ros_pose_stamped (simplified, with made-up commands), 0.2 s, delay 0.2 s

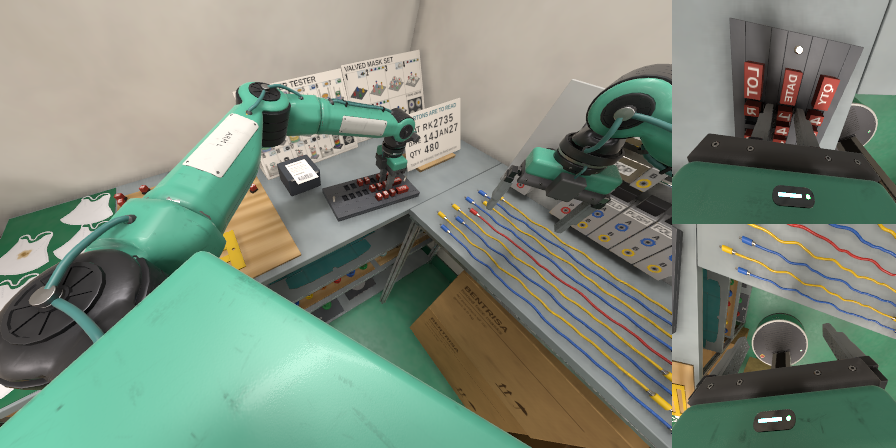R 560 -143 232, 0 0 -100, 0 -100 0, 110. L 739 186 39, -1 0 -100, -62 -78 1, 32. Base. Head 29 51. Camera 123 37 563, 55 31 -78, 49 -87 0
right_pose: {position: {x: 0.5603, y: -0.1426, z: 0.2316}, orientation: {x: 1.000, y: 0.000, z: -0.001, w: 0.000}}
right_gripper: {position: 0.1100}
left_pose: {position: {x: 0.7390, y: 0.1861, z: 0.0386}, orientation: {x: 0.944, y: -0.329, z: -0.004, w: 0.003}}
left_gripper: {position: 0.0318}
base: {forward: 0.0000, left: 0.0000, turn_left: 0.000}
head: {pan: 0.515, tilt: 0.888}

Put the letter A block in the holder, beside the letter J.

right_pose: {position: {x: 0.5601, y: -0.1426, z: 0.2318}, orientation: {x: 1.000, y: 0.000, z: -0.001, w: 0.000}}
left_pose: {position: {x: 0.7365, y: 0.1891, z: 0.0554}, orientation: {x: 0.947, y: -0.321, z: -0.004, w: 0.003}}
